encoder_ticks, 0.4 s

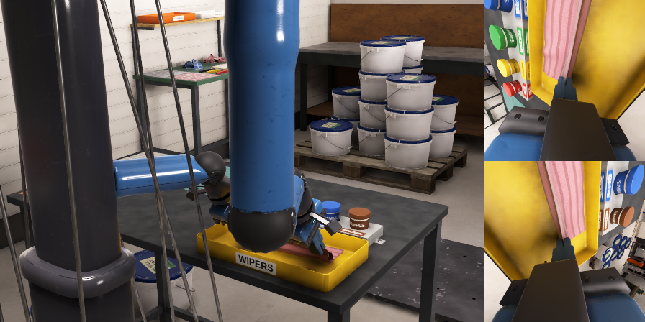R joints -26 -14 100 -17 -57 -58, 441 -100 900, 56 0 -83, 83 0 56, 2. L joints -26 -14 100 -17 -57 -58, 441 99 899, 56 0 -83, -83 0 -56, 2. Torso joints 839. Base. Camera -633 -706 1485, 76 57 -30, 59 -80 -3
1752,1889,3190,1854,1403,1385,2,1749,1890,3188,1854,1404,1384,2,839,0,0,2048

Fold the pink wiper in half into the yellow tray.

1713,1851,3165,1784,1484,1476,0,1713,1850,3165,1786,1486,1472,1,839,0,0,2048
